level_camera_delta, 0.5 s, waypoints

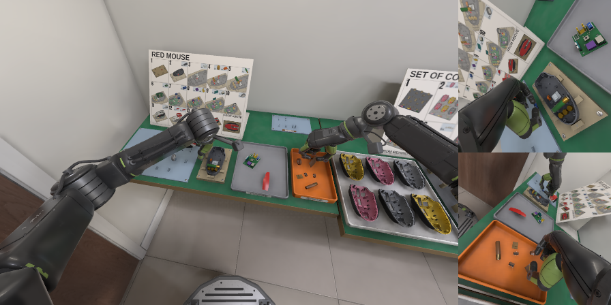R 283 479 396, 1 100 0, -96 1 27, 6, tips 17 32 107, 18 62 108, 6 44 74, -10 40 66, -22 39 60. L -95 485 425, -35 93 -7, -23 -16 -96, 2, tips 17 -34 106, 18 -58 107, 7 -44 68, -10 -41 60, -21 -40 54. Base. Head 0 48. Camera 523, 0 74 67, 100 0 0

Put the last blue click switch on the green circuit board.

R500500500500500500499t500500500i500499500m500500500r500500500l500500500 L619500522500517500498t500497499i500503499m500500500r500500500l501500500 B500500500 E499500
